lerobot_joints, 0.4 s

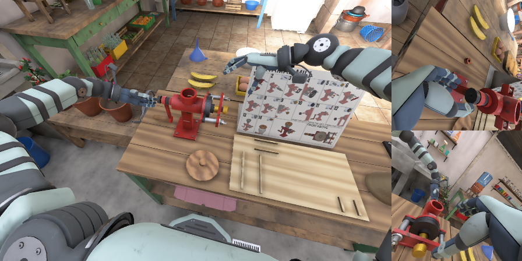R joints 131 19 25 75 -46 -43 -32, 546 -21 301, -12 45 -88, 28 87 41, 81, tips 12 -10 103, 18 89 104, 3 90 105, -11 90 102. L joints 113 68 50 82 20 -52 27, 538 298 169, 1 -100 0, -53 -1 85, 44, tips 13 -11 105, 17 -68 105, 3 -68 105, -11 -68 102. Torso joints 683. Base. Camera 125 18 605, 56 13 -82, 23 -97 0
{"right_j1.pos": 130.8, "right_j2.pos": 19.4, "right_j3.pos": 24.6, "right_j4.pos": 74.7, "right_j5.pos": -45.6, "right_j6.pos": -43.2, "right_j7.pos": -32.4, "right_grip.pos": 100, "right_thumb_x.pos": 12.2, "right_thumb_y.pos": -10.4, "right_thumb_z.pos": 102.9, "right_index_x.pos": 18.1, "right_index_y.pos": 89.1, "right_index_z.pos": 104.3, "right_middle_x.pos": 3.5, "right_middle_y.pos": 89.6, "right_middle_z.pos": 105.1, "right_ring_x.pos": -10.8, "right_ring_y.pos": 90.1, "right_ring_z.pos": 102.0, "left_j1.pos": 113.2, "left_j2.pos": 68.4, "left_j3.pos": 49.6, "left_j4.pos": 81.6, "left_j5.pos": 19.6, "left_j6.pos": -52.4, "left_j7.pos": 27.3, "left_grip.pos": 54, "left_thumb_x.pos": 12.6, "left_thumb_y.pos": -11.3, "left_thumb_z.pos": 104.8, "left_index_x.pos": 17.5, "left_index_y.pos": -67.8, "left_index_z.pos": 105.3, "left_middle_x.pos": 3.3, "left_middle_y.pos": -67.7, "left_middle_z.pos": 104.8, "left_ring_x.pos": -10.8, "left_ring_y.pos": -67.9, "left_ring_z.pos": 102.2, "t1.pos": 683.0, "forward.pos": 0.0, "left.pos": 0.0, "turn_left.pos": 0.0}

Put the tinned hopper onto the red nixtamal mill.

{"right_j1.pos": 118.4, "right_j2.pos": 37.9, "right_j3.pos": 40.9, "right_j4.pos": 66.2, "right_j5.pos": -51.9, "right_j6.pos": -57.1, "right_j7.pos": -14.6, "right_grip.pos": 100, "right_thumb_x.pos": 11.7, "right_thumb_y.pos": -10.6, "right_thumb_z.pos": 102.6, "right_index_x.pos": 18.1, "right_index_y.pos": 89.0, "right_index_z.pos": 104.3, "right_middle_x.pos": 2.7, "right_middle_y.pos": 89.1, "right_middle_z.pos": 105.0, "right_ring_x.pos": -10.8, "right_ring_y.pos": 90.3, "right_ring_z.pos": 101.9, "left_j1.pos": 113.3, "left_j2.pos": 68.4, "left_j3.pos": 49.2, "left_j4.pos": 80.6, "left_j5.pos": 19.7, "left_j6.pos": -53.5, "left_j7.pos": 26.8, "left_grip.pos": 54, "left_thumb_x.pos": 12.5, "left_thumb_y.pos": -11.3, "left_thumb_z.pos": 104.8, "left_index_x.pos": 18.0, "left_index_y.pos": -68.4, "left_index_z.pos": 105.2, "left_middle_x.pos": 3.6, "left_middle_y.pos": -68.3, "left_middle_z.pos": 104.8, "left_ring_x.pos": -10.7, "left_ring_y.pos": -68.1, "left_ring_z.pos": 102.2, "t1.pos": 683.0, "forward.pos": -0.1, "left.pos": 0.0, "turn_left.pos": 0.0}
